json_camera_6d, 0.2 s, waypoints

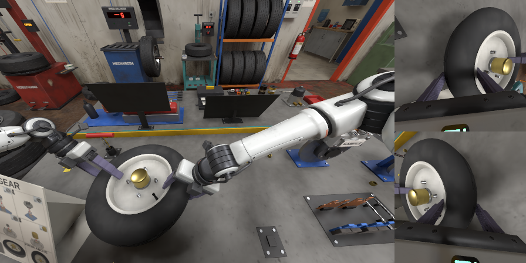R -68 214 477, -48 57 67, 85 48 21, 92. L -337 176 516, 48 70 52, 86 -25 -45, 92. Base. Head 0 43. Camera 1370, 0 -73 -68
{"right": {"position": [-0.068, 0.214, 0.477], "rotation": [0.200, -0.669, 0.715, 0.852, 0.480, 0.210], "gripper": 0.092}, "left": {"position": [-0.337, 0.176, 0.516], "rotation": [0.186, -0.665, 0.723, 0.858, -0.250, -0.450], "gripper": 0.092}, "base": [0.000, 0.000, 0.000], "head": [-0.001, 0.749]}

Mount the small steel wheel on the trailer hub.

{"right": {"position": [-0.068, 0.214, 0.477], "rotation": [0.201, -0.670, 0.714, 0.852, 0.479, 0.210], "gripper": 0.118}, "left": {"position": [-0.337, 0.176, 0.516], "rotation": [0.185, -0.664, 0.725, 0.858, -0.250, -0.449], "gripper": 0.118}, "base": [0.000, 0.000, 0.000], "head": [-0.001, 0.748]}
